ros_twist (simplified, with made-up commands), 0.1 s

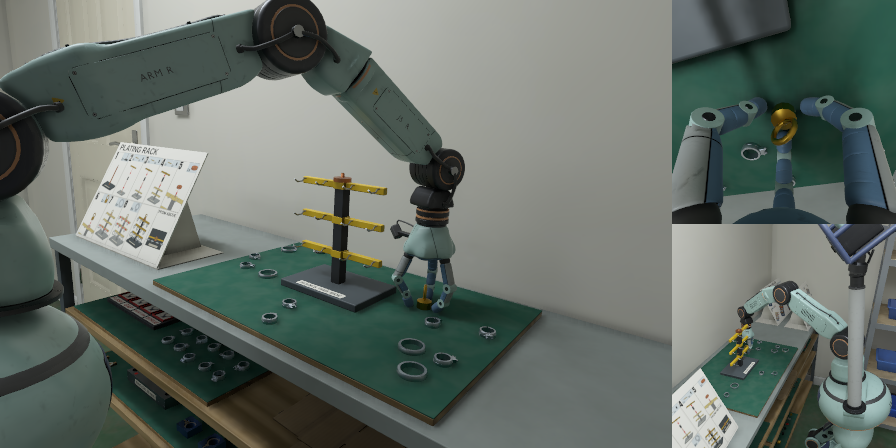R 574 -228 28, 0 0 -100, 73 -69 0, 42, tips 0 -29 147, 25 14 146, -25 15 147. Base. Camera -156 -604 356, 75 62 -23, 64 -76 4

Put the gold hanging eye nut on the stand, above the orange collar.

twist: {linear: {x: 0.000, y: 0.000, z: 0.000}, angular: {x: 0.00, y: 0.00, z: 0.00}}
gripper: {position: 0.019}
thumb: {thumb_x: 0.000, thumb_y: 0.000, thumb_z: 0.000}
index: {index_x: 0.000, index_y: 0.000, index_z: 0.000}
middle: {middle_x: 0.000, middle_y: 0.000, middle_z: 0.000}
cmd_vel: {linear: {x: 0.000, y: 0.000}, angular: {z: 0.00}}
